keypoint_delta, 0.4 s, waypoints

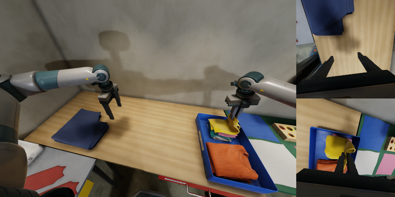R 534 489 392, 23 97 -4, 96 -23 -15, 11. L -207 473 428, 5 100 -1, 20 0 98, 100. Base. Camera 675, 0 65 76, 100 0 0

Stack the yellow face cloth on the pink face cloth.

R450529512547490495535483497 L500500500500500500500500500 B500500500
